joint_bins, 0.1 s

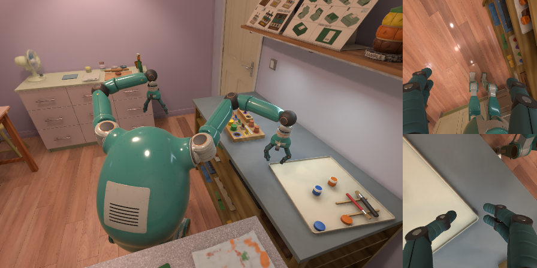R joints 132 41 90 113 70 93 -22, 227 -575 107, -1 3 -100, 26 96 2, 47, tips 0 -32 145, 12 31 147, -12 32 146. L joints 127 68 -71 102 -71 101 -25, 494 164 149, 0 0 -100, 0 -100 0, 126, tips 0 75 145, 12 -74 147, -12 -74 147. Torso joints 360. Base. Camera -624 -375 796, 81 17 -56, 21 -98 1

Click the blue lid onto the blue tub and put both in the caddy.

127 141 127 124 130 126 130 95 128 128 128 128 128 128 128 128 128 128 128 128 128 128 128 128 255 128 128 128 128 128 128 128 128 128 128 128 128 128
